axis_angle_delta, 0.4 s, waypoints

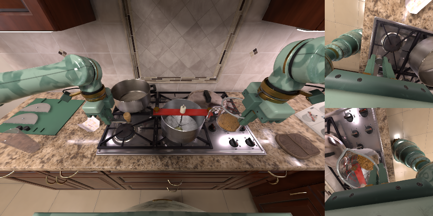R 342 -276 303, 10 0 -99, -99 -1 -10, 4. L 397 221 245, 0 1 -100, 100 -1 0, 21. Base. Head 0 45. Camera 112 -1 593, 71 0 -71, 0 -100 0

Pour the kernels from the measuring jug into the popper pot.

right position: 0.0 0.1 0.2; rotation: -0.01 -1.00 0.01 0.6; gripper: 0.0
left position: 0.0 0.1 0.0; rotation: -0.99 -0.14 0.00 0.1; gripper: 0.0
base: -0.1 -5.5 0.0
